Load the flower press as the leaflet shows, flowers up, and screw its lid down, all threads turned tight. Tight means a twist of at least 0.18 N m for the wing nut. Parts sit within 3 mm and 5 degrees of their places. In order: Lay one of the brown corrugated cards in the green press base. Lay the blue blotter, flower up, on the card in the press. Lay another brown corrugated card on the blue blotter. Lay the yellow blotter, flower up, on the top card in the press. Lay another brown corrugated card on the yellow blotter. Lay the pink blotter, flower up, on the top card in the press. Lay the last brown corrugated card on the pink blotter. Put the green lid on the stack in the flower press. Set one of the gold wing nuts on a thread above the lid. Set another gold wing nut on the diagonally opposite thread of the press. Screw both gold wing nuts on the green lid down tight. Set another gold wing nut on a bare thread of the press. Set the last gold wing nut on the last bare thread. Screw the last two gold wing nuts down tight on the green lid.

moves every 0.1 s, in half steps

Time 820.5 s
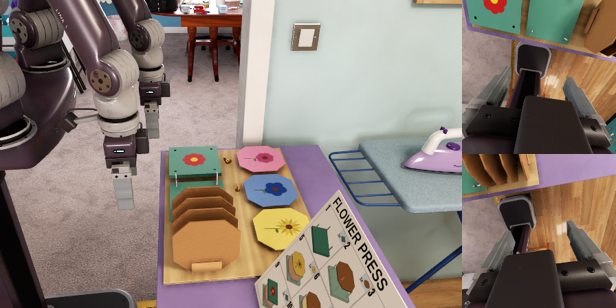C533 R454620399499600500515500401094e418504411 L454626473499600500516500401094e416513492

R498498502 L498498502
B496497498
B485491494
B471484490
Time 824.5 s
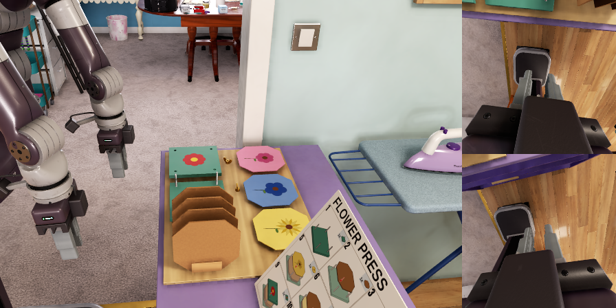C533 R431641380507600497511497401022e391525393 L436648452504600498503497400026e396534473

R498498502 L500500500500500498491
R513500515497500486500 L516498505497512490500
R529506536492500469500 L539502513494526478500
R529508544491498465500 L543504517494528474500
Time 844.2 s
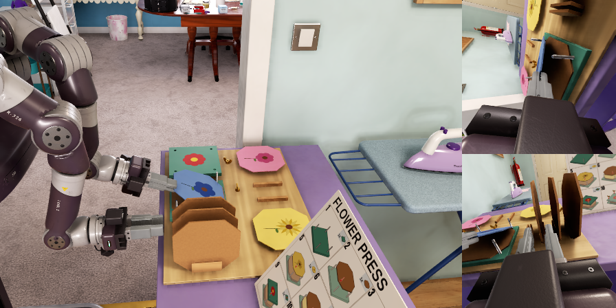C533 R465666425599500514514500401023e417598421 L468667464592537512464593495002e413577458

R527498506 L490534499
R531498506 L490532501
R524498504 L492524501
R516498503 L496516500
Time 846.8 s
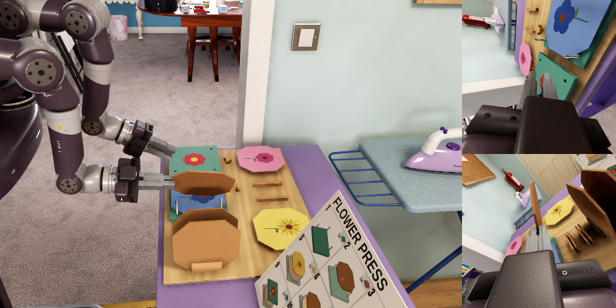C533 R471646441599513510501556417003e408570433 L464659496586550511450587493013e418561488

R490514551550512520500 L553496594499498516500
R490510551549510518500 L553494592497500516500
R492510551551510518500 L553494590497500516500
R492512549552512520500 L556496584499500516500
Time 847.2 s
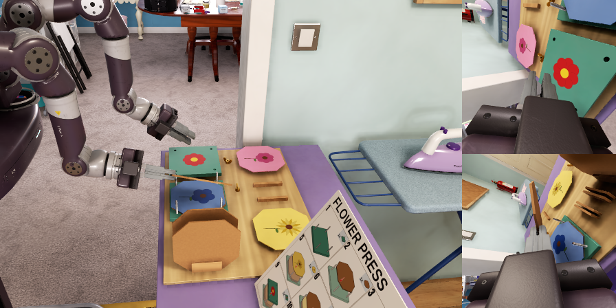C533 R469649453597524508484582445003e403568439 L476659516579560510440580491013e417556507

R492512551552512520500 L563500572499500516504
R492510551551510518500 L578508548499498516500
R492510549549510518500 L590518525499498514500
R493508539539508515500 L591526511499500512500
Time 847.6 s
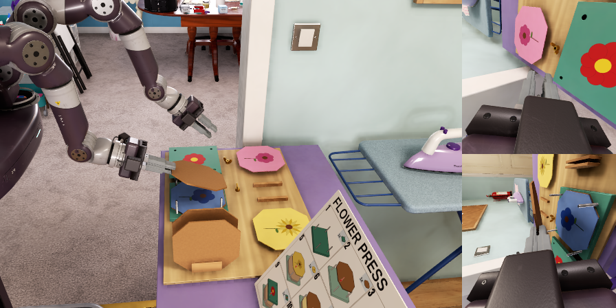C533 R467652464593534510468593481003e399566442 L493661528571569510431572491017e421559514

R494504529529506510500 L583532504499500510500
R497500514516502505500 L558542500
L536550497
L522546494
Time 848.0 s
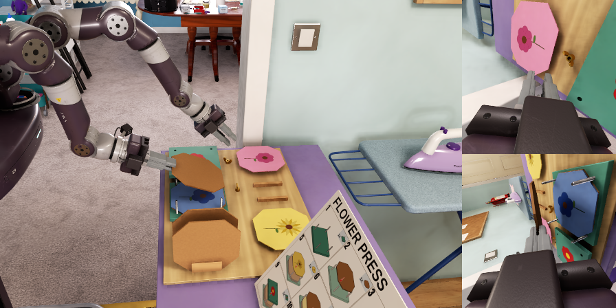C533 R467653468592537513463593495003e398566443 L507671531568573509428568490017e428572514

L514534493
L506518494
L500504494500500500500
hold
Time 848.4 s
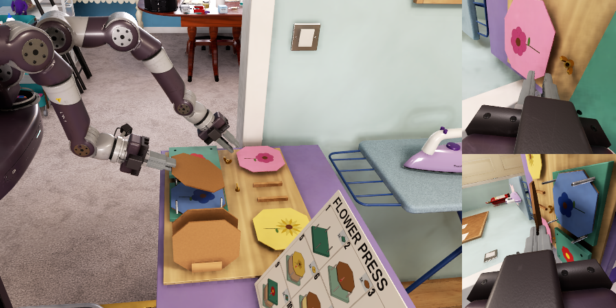C533 R467653468592537513463593495003e398566443 L509676530568573509428568490017e429577514

hold
hold
L500498498
R498498496
hold
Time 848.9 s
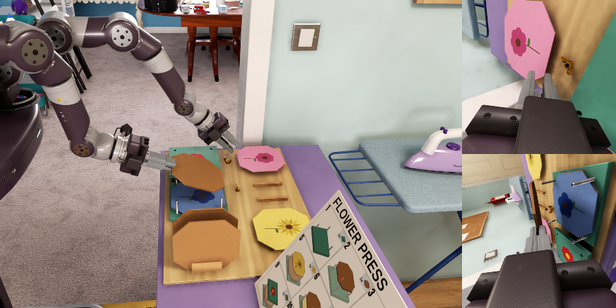C533 R467653468592537513463593494003e398566443 L509676530568573509428568490017e429577514

hold
hold
R500510498
R502524498500502500500
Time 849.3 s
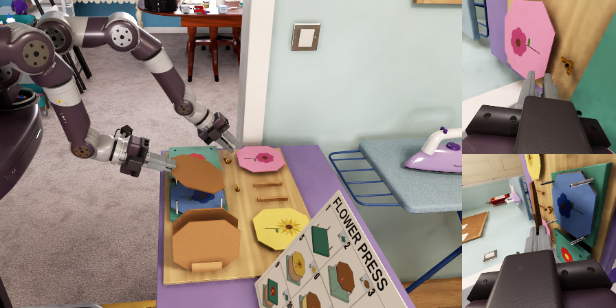C533 R467655468592537512463593495003e399567443 L509676530568573509428568490017e429577514

R502534498
R502538498
R500536498500500500500
R498534498
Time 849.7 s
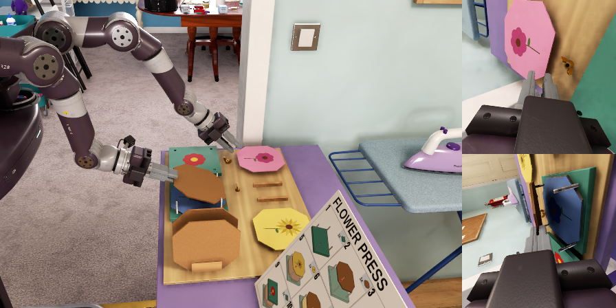C533 R468663468592537511463593495003e401574446 L509676530568573509428568490017e429577514

R496534498
R494536496
R490536497
R490536497500500502500
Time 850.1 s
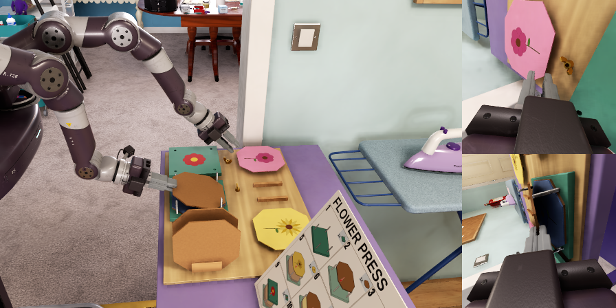C533 R467671468592536512464593495004e402582448 L509676530568573509428568490017e429577514

R492530497
R494522498500500504510
R496510498500500502508
R498500498
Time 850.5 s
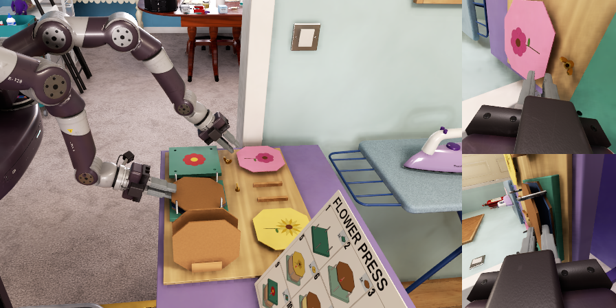C533 R466675468592537512463593495012e402586448 L509676530568573509428568490017e429577514

hold
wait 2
R496500498
R490502497
R480500495
